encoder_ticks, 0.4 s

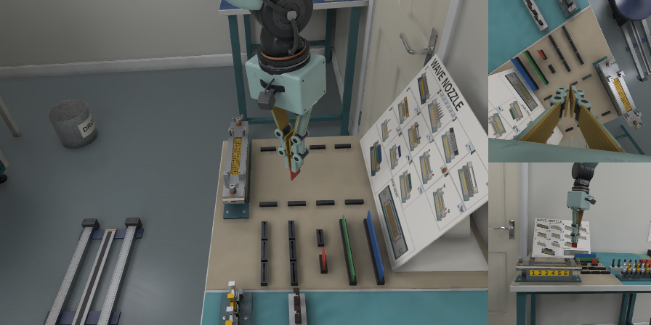R joints -20 49 83 0 44 -32, 896 314 175, 7 2 -100, -79 61 -4, 2. Torso joints 223. Camera 868 -336 766, -9 73 -67, 100 4 -9
1821,2604,2996,2046,2545,1680,2,223

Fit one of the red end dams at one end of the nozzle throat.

1726,2578,3061,2014,2486,2113,0,223
